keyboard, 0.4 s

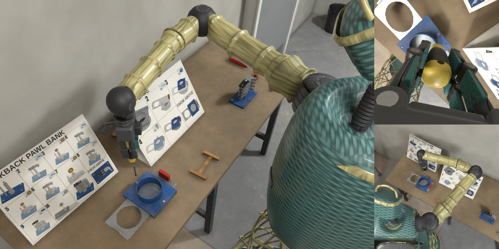R -193 888 701, 0 100 0, 3 0 100, 31. Base. Camera 2028, 0 74 68, 100 0 0

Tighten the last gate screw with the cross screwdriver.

> a3 f29 w2 q8 x21
